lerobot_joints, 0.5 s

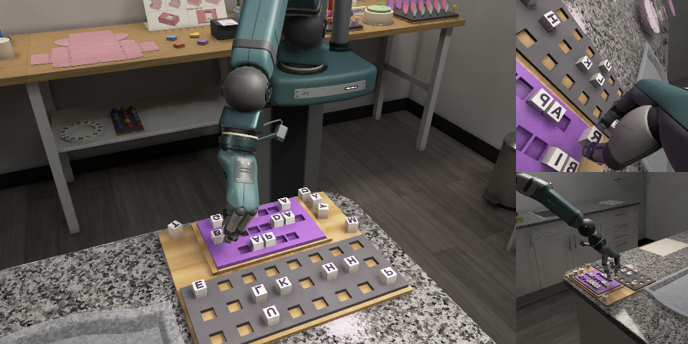R joints 34 38 94 14 -34, 576 -351 71, -17 -30 -94, 98 -11 -14, 6, tips 16 31 124, 16 61 126, 7 43 69. Torso joints 682. Base. Camera 1143 -484 561, -80 26 -54, 31 95 0
{"j1.pos": 33.6, "j2.pos": 38.1, "j3.pos": 94.3, "j4.pos": 14.3, "j5.pos": -34.5, "grip.pos": 7, "thumb_x.pos": 15.7, "thumb_y.pos": 30.7, "thumb_z.pos": 124.4, "index_x.pos": 15.7, "index_y.pos": 61.1, "index_z.pos": 125.7, "middle_x.pos": 6.7, "middle_y.pos": 43.3, "middle_z.pos": 69.0, "t1.pos": 681.6, "forward.pos": 0.0, "left.pos": 0.0, "turn_left.pos": 0.0}

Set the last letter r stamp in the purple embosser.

{"j1.pos": 34.0, "j2.pos": 42.6, "j3.pos": 89.9, "j4.pos": 15.5, "j5.pos": -32.0, "grip.pos": 0, "thumb_x.pos": 14.7, "thumb_y.pos": 33.7, "thumb_z.pos": 123.4, "index_x.pos": 15.7, "index_y.pos": 58.0, "index_z.pos": 124.7, "middle_x.pos": 6.6, "middle_y.pos": 43.2, "middle_z.pos": 69.4, "t1.pos": 681.6, "forward.pos": 0.0, "left.pos": 0.0, "turn_left.pos": 0.0}
